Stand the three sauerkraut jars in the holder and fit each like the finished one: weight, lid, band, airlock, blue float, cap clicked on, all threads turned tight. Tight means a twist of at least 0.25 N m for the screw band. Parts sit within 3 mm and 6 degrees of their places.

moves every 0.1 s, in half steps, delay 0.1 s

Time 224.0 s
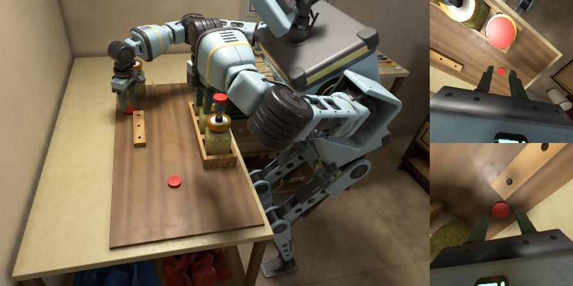C540 R425679507500600500470500405057e485616555 L494636432501600501553500415043e536591368

L448570445499500502508
L452574448e504536482
L455578452500500500507
L461584458
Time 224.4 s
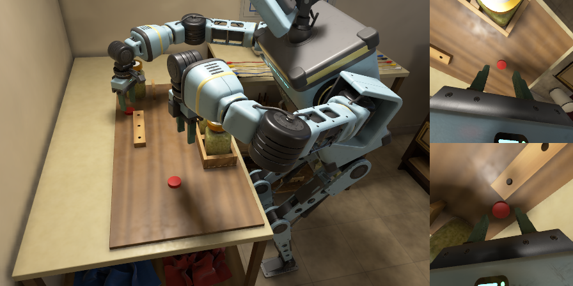C540 R425679507500600500470500405057e485616555 L484653421501600500553500415058e536600364

L467590466
L475590475
L483586482
L493570489e498524499
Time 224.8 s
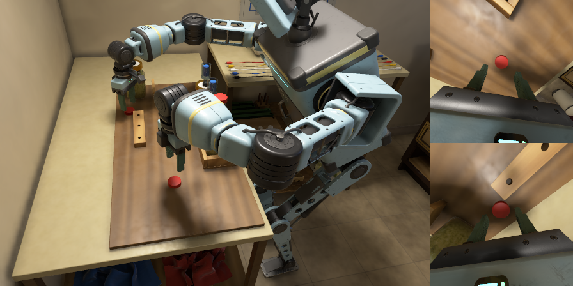C540 R425679507500600500470500405057e485616555 L479672416501600500553500415058e536611363

L497550497e497516501
L498530499
L500518500
L500506500
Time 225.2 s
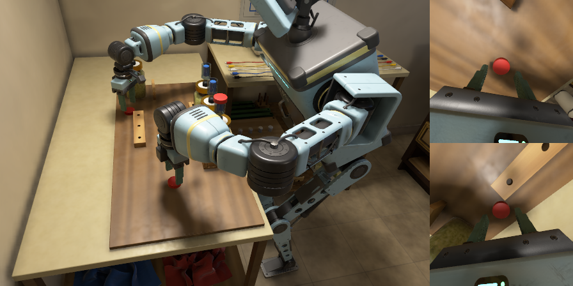C540 R425679507500600500470500405057e485616555 L479678415500600500553500415058e535614363

hold
hold
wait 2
L500514500
L500530500
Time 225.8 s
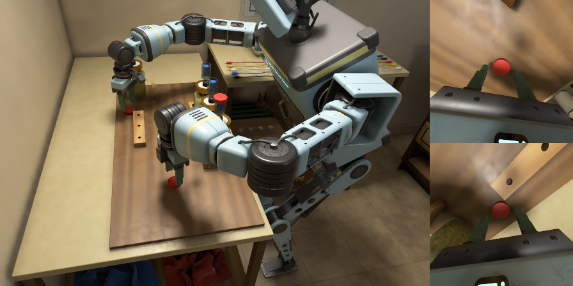C540 R425679507500600500470500405057e485616555 L479679415500600500553500415058e535614363

L500534500498500499500
L500528500
L501514503
L502504501
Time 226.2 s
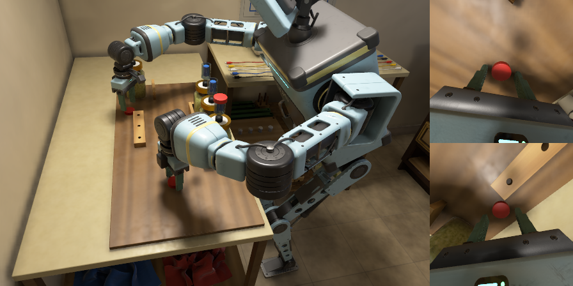C540 R425680507500600500470500405057e485616555 L479685415500600500553499416058e535617363

L500500500
L500500500500500500469
hold
L500500500
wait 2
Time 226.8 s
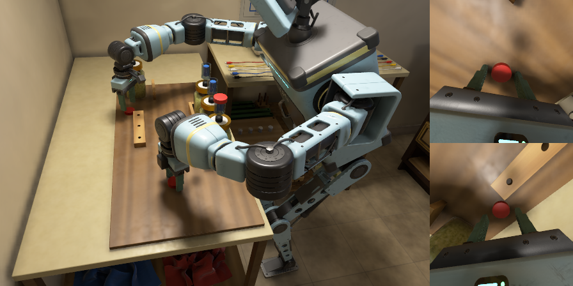C540 R425679507500600500470500405057e485616555 L479685416500600500553500415058e535617363

hold
hold
hold
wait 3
Le500516500
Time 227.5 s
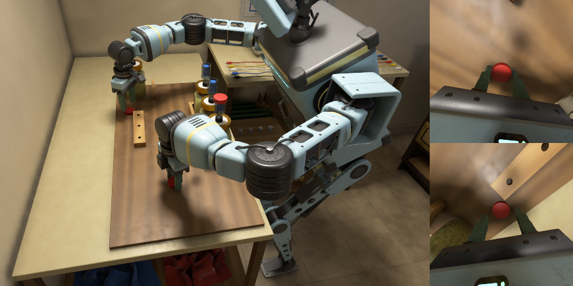C540 R425679507500600500470500405057e485616555 L479685416500600500553500415041e535617363

Le506528496
L500500500e503526499
L500486500e503512499
L500466500e501490498
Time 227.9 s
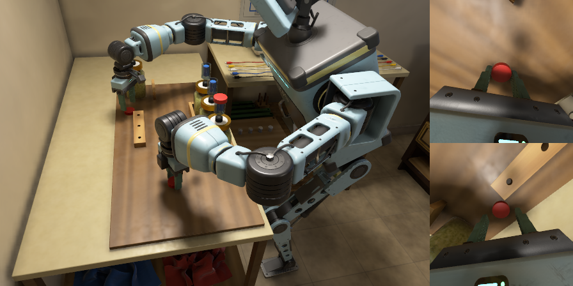C540 R425680507500600500470500405057e485616555 L479685416500600500554500416041e535622363

L500440500
L500420500e501456498
L499404502e499446502
L503400505e501448503
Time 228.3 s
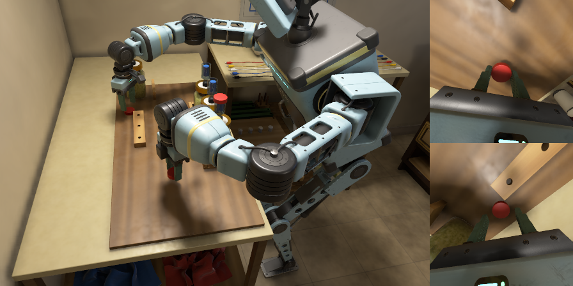C540 R425679507500600500470500405057e485616555 L479667415500600500553500415041e535613363

L507398517e497448510
L512404529e493450515
L517408544
L523418558
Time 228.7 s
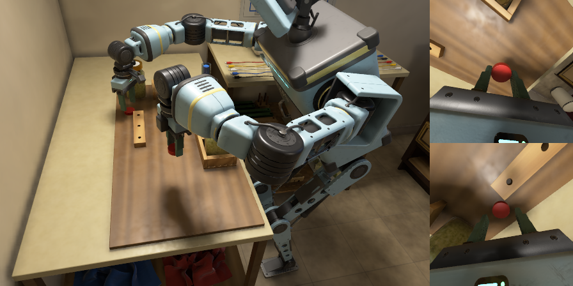C540 R425679507500600499470500405057e486615555 L481645421500600500553500415041e534602366

L530430571
L534438576
L537446581
L535450585e482460549
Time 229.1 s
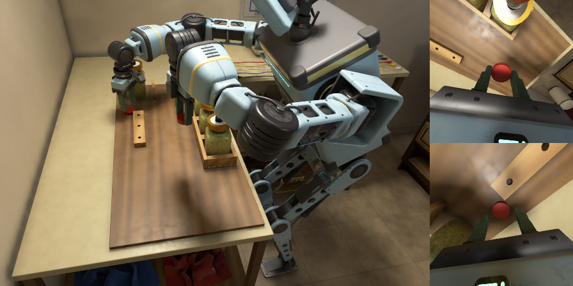C540 R425680507501600500470500405057e486615555 L489631438500600499553499415041e530594375

L535454585e485456554
L537452586e494440557
L537452588502500501500e497438560
L537456588
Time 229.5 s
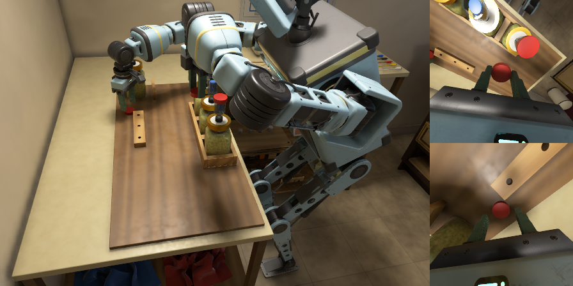C540 R425679507500600500470500405057e485615555 L496622455500600499553499415041e527581388

L535462585
L533468578500500500500e483490566
L528480564e478512556
L519496544e484514537
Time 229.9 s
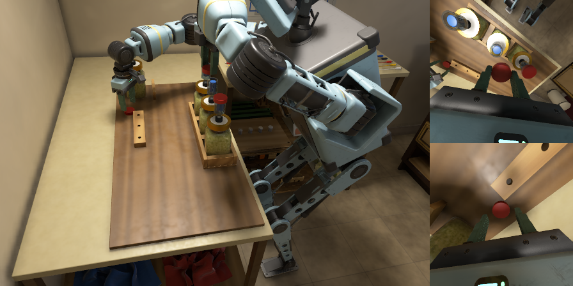C540 R425680507500600500470500405057e485616555 L504614474500600499553499415041e524579402

L510510522e495502515
L502522507e500500500
L500520500e502500494
L499512497
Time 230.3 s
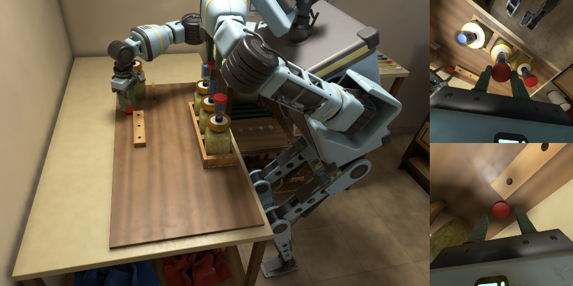C540 R425680507500600500470500405057e485616555 L506617477500600500554500416041e523579404

L500506500
L500504500
hold
hold
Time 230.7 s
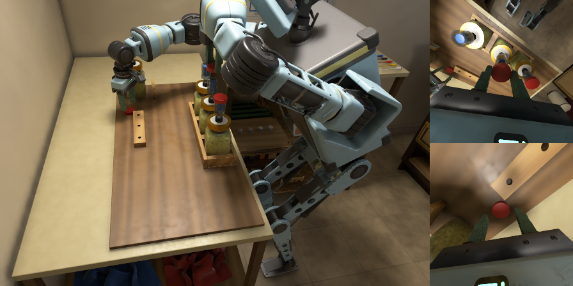C540 R425679507500600500470500405057e485616555 L506618477500600500553500415041e523579403

hold
L500510500
L501520498
L499528497
L498530499
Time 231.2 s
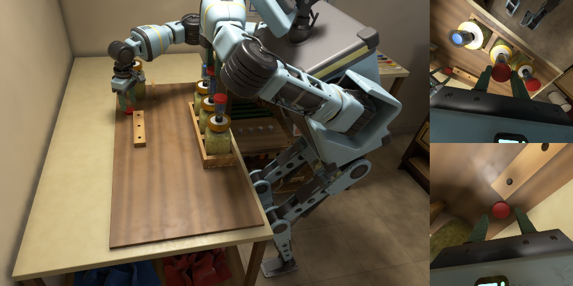C540 R425679507500600500470500405057e485616555 L506622477500600500553500415041e522581403

L500528500
L500522500
L500516500
L500510500
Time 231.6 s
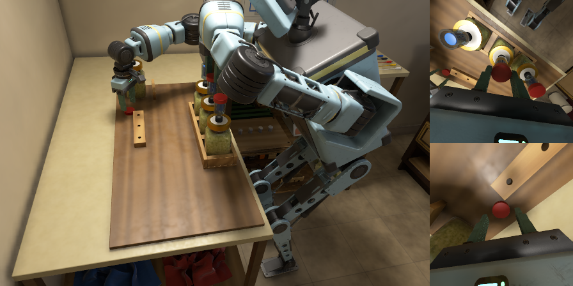C540 R425679507500600500470500405057e485616555 L506627477500600500553500415041e521584402

hold
hold
L500498500
L500492500
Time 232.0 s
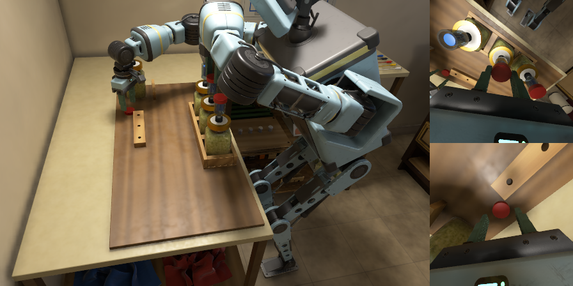C540 R425680507500600500470500405057e485616555 L506627477500600500553500416041e521584402

L500490500
hold
hold
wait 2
L502508501
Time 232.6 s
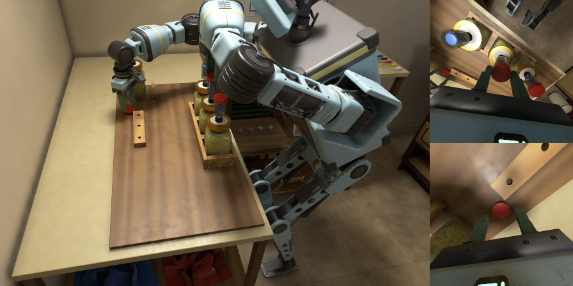C540 R425679507500600500470500405057e485616555 L506626477500600500553500415041e522583402

L502514501
L500510500
hold
hold
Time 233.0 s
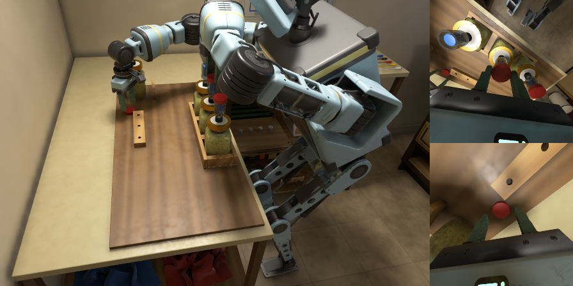C540 R425679507500600500470500405057e485616555 L506627477500600500553500415041e521584402

L500498500
L500492500
L500492500
hold
hold
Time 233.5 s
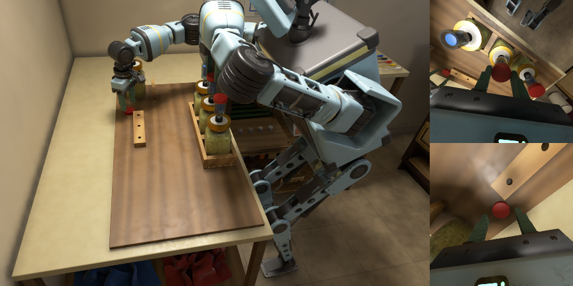C540 R425679507500600500470500405057e485616555 L506626477500600500553500415041e521583402

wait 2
L500508500
L498514499
L498510499
hold
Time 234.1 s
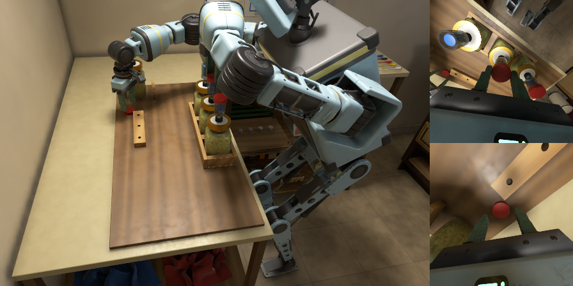C540 R425679507500600500470500405057e485616555 L506627477500600500553500415041e521584402

hold
L500484500
L500466500
L502456501
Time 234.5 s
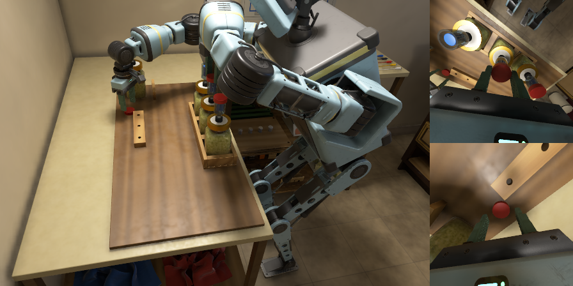C540 R425680507500600500470500405057e485616555 L505625477500600500553500416041e522583403

L502460501
L500476500
hold
hold
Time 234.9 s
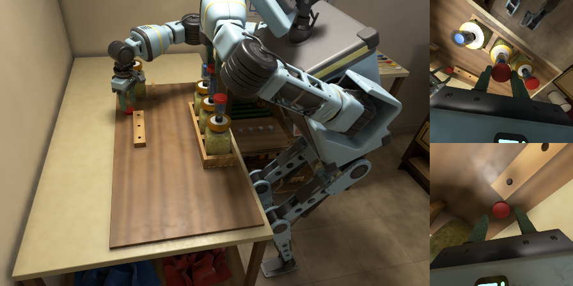C540 R425680507500600500470500405057e485616555 L506618477500600500553500415041e523580403

hold
hold
L500510500506500496500
L498520499509500490500e496514486
L498528499e495516488
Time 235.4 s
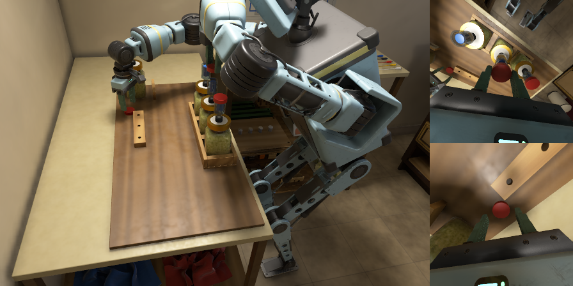C540 R425679507500600500470500405057e485616555 L506620477504600503553501415041e522582402

L500530500
L500528500
L500522500
L500516500
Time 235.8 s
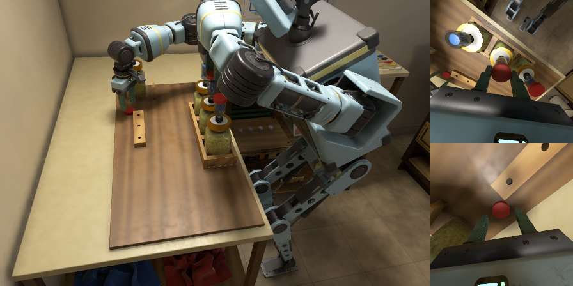C540 R425679507500600500470500405057e485616555 L506626477504600504553501415041e521585401

L500510500
L500506500
hold
hold
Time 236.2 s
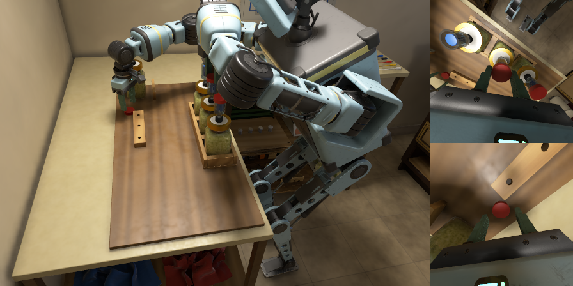C540 R425679507500600500470500405057e485616555 L506627477505600504553501416041e521586401

L499498502
L499492502
L500492500
hold
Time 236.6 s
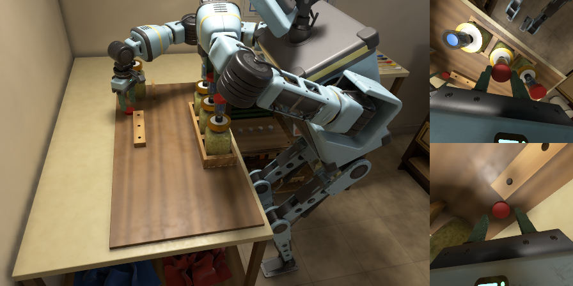C540 R425680507500600500470500405057e485616555 L506626477504600504553501415041e521585401

L500498500
hold
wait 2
L501508498
L501514496
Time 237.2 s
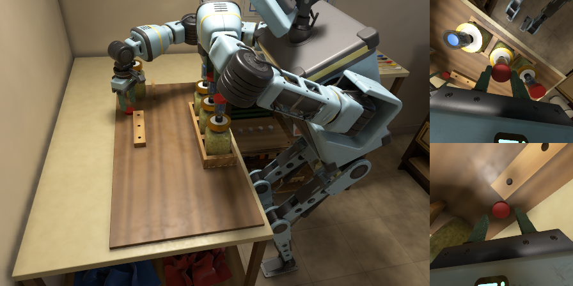C540 R425679507500600500470500405057e485616555 L506627477504600504553501415041e521585401

L501510496
hold
hold
L500484500
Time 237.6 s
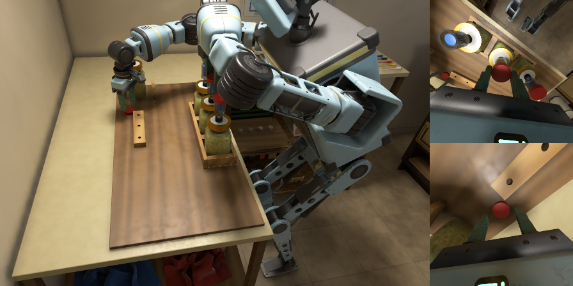C540 R425679507500600500470500405057e485616555 L506627476505600504553501416041e521586400

L501466503
L503456505
L501460504
L499478502
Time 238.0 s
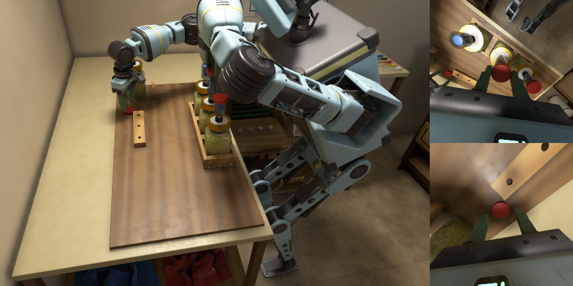C540 R425679507500600500470500405057e485616555 L506619477504600504553501416041e522582402

L499494502
L500500500
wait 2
L499510497496500505500
L497522497491500508500
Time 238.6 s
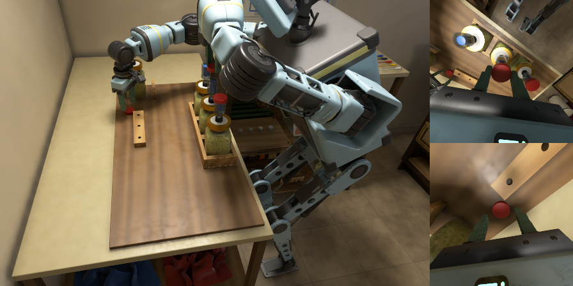C540 R425679507500600500470500405057e485616555 L506618477504600504553501415041e522582402

L499530497
L498532499497500501500e499504497
L498528499e499504496
L500520500e497508497
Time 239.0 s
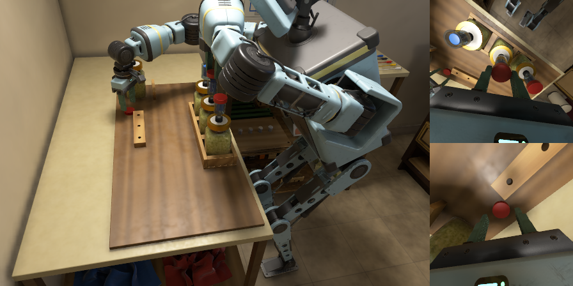C540 R425680507500600500470500405057e485616555 L505625477501600500553499415041e522583402

L500516500
L500510500
L500508500
hold
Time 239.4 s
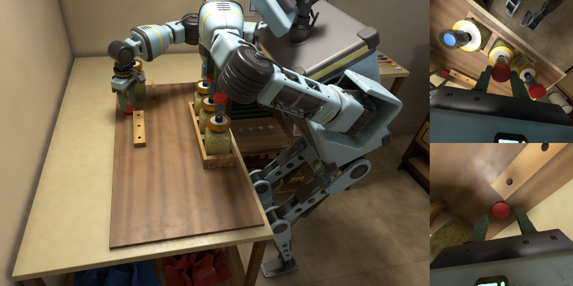C540 R425679507500600500470500405057e485615555 L506627477501600500553499415041e521584402

hold
hold
L500484500
L500464500
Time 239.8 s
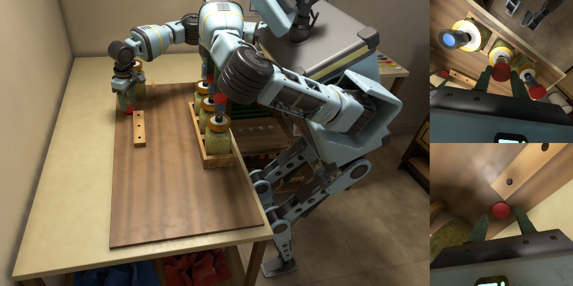C540 R425680507500600500470500405057e485616555 L506626477501600500553499415041e521583402

L500454500
L502458501
L501474503
hold
